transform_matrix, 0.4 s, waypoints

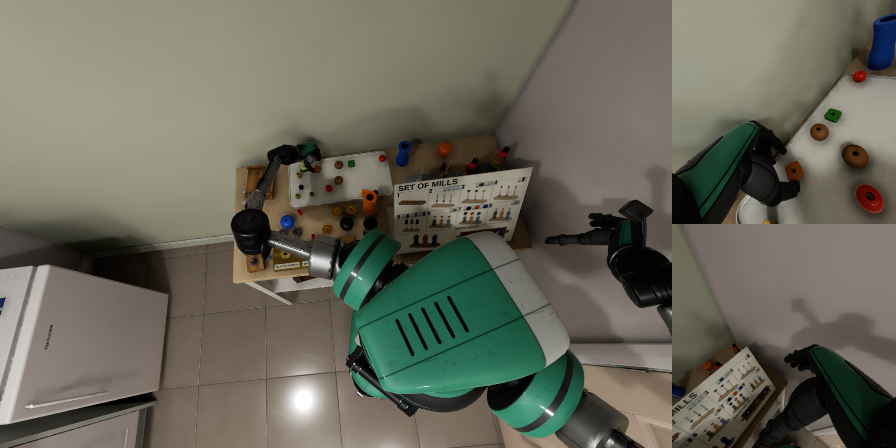R 328 -108 439, 16 52 -84, 87 -47 -13, 96, tips 15 -12 123, 21 106 124, 4 106 125, -13 107 122, -28 104 102. L 319 641 44, 5 -21 -98, -96 -27 0, 26, tips 15 -18 125, 15 -75 126, 7 -43 74, -10 -40 66, -21 -39 60. Base. Camera -104 110 1070, 24 28 -93, 59 -80 -9
right matrix: 0.464 0.871 0.162 0.328 0.708 -0.474 0.523 -0.108 0.532 -0.128 -0.837 0.439; gripper: 0.096; thumb: 0.015 -0.012 0.123; index: 0.021 0.106 0.124; middle: 0.004 0.106 0.125; ring: -0.013 0.107 0.122; little: -0.028 0.104 0.102
left matrix: 0.265 -0.963 0.054 0.319 -0.940 -0.270 -0.208 0.641 0.214 0.005 -0.977 0.044; gripper: 0.026; thumb: 0.015 -0.018 0.125; index: 0.015 -0.075 0.126; middle: 0.007 -0.043 0.074; ring: -0.010 -0.040 0.066; little: -0.021 -0.039 0.060
base: 0.000 0.000 0.000

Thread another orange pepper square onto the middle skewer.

left matrix: 0.264 -0.963 0.053 0.319 -0.941 -0.270 -0.206 0.640 0.212 0.004 -0.977 0.040; thumb: 0.015 -0.019 0.125; index: 0.015 -0.074 0.126
